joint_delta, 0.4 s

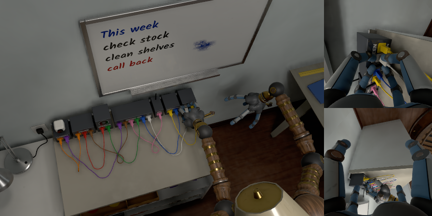R joints 60 57 -68 77 81 -91 -115, 743 -404 95, 9 49 -86, -59 73 35, 195, tips 0 -110 179, 109 0 179, 0 109 179, -109 0 179. L joints -72 48 73 78 -49 -38 59, 870 -119 61, 83 1 -56, -32 -81 -49, 30, tips 0 25 177, 21 2 175, -1 -25 177, -30 0 179. Torso joints 297. Base. Camera 67 357 1755, 44 -17 -88, -29 -96 4

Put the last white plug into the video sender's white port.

R500500500500500500499500t500500500m500500500r500500500 L479496509519498496506528t500516506i521494508m503489505r503500499 B500500500
